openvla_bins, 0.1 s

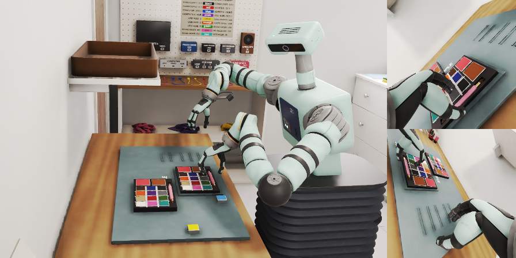R 24 -9 1650, -5 95 31, -79 15 -60, 45, tips 13 10 104, 18 68 105, 3 68 105. L 63 144 1417, -6 93 37, 100 2 9, 42, tips 13 -12 105, 18 -67 106, 4 -65 106. Base. Camera 626, 5 -95 -31

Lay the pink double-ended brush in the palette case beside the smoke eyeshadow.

128 128 128 128 128 128 143 128 128 128 128 128 128 128 128 128 128 129 114 127 128 127 134 128 128 128 128 128 128 128 128 128 128 128 128
